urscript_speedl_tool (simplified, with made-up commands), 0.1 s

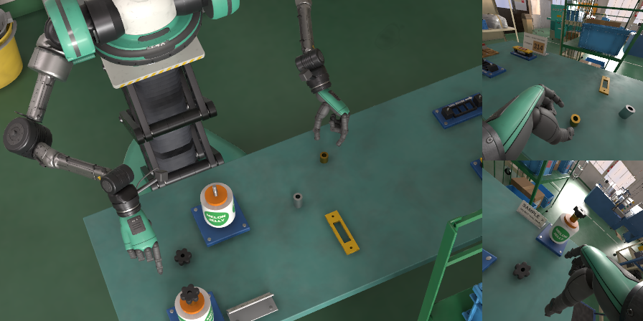R -336 1703 908, 0 100 0, 40 0 -91, 73, tips 15 -13 123, 16 106 123, 6 44 74, -10 40 66, -22 39 60. L 127 1757 1271, -25 74 -62, -93 0 37, 30, tips 15 -16 125, 15 -77 125, 6 -44 74, -10 -40 66, -22 -39 60. Base. Camera 1813, -5 82 57, 100 7 0

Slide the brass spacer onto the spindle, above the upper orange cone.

right: speedl(in_tool([0.000, 0.000, 0.000, 0.00, 0.00, 0.00]), a=5)
right: rq_move(63)
right: set_thumb([0.000, 0.000, 0.000])
right: set_index([0.000, 0.000, 0.000])
right: set_middle([0.000, 0.000, 0.000])
right: set_ring([0.000, 0.000, 0.000])
right: set_little([0.000, 0.000, 0.000])
left: speedl(in_tool([0.004, 0.002, 0.066, 0.00, 0.00, 0.00]), a=5)
left: rq_move(197)
left: set_thumb([0.000, 0.000, 0.000])
left: set_index([0.000, 0.000, 0.000])
left: set_middle([0.000, 0.000, 0.000])
left: set_ring([0.000, 0.000, 0.000])
left: set_little([0.000, 0.000, 0.000])
set_base([0.000, 0.000, 0.00])
